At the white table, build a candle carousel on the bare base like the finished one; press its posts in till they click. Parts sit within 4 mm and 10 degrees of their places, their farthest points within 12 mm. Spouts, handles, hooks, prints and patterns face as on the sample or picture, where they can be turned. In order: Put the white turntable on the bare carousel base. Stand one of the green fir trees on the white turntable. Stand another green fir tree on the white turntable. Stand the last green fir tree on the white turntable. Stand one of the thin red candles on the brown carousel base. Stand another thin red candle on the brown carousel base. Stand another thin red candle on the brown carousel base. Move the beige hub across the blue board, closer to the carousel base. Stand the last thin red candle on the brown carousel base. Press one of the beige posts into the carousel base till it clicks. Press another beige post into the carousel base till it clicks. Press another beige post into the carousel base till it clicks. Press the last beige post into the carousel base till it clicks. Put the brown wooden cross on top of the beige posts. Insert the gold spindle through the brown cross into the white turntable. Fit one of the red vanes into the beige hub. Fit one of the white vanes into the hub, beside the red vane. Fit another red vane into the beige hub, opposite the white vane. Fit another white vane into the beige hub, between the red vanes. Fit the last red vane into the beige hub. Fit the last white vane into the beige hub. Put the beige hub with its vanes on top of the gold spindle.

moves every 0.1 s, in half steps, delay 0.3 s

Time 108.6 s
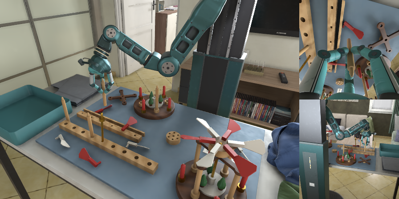C531 R456604444500600502578499563008t500490651i512507652m489506652e529577444

R595494588518540503500
R602498576514542505500
R606504560507540504500
R606514531494536502500
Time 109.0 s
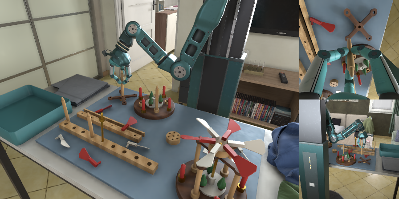C531 R475602464499599510591497542008t500490651i512507652m489506652e544582445

R601522506481530499500
R580522490479522499500
R553516488484514500500
R525510493489508499500
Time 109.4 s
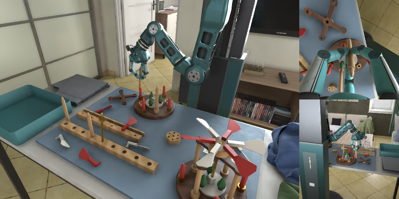C531 R497604473499599511599499516008t500490651i512507652m489506652e560585439

R508504498
hold
hold
R498506501503500495500t500514492m521489486
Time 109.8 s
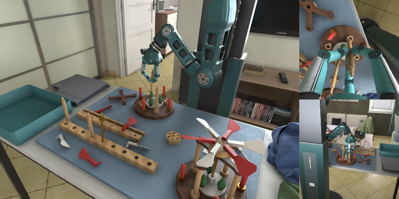C531 R507607471500600500600500506008t500490651i512507652m489506652e565585435

R498512501504500493500
R498512501
R498508501501500498500
R500508500
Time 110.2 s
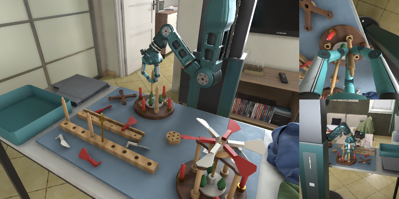C531 R506608471502600501600498506008t500490651i512507652m489506652e565585435

R500508500
hold
hold
hold
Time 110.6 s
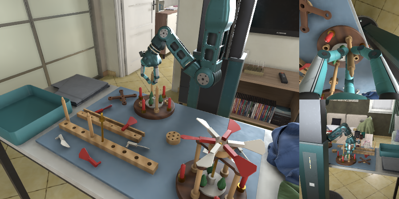C531 R506610472504600502600496506008t500490651i512507652m489506652e565585435

R500508500t500522486i470483476m530484476
R500516500t500528481i464479467m536480467
R500520500t500528480i464479466m537480466
R500518500t500528480m536480466
R502520499m536480466
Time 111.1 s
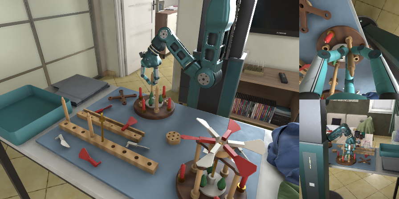C531 R506611472504600502600496506007t500490651i511507652m489506652e566585434

R502524499
R502524499t500528479i465480468m536479467
hold
hold
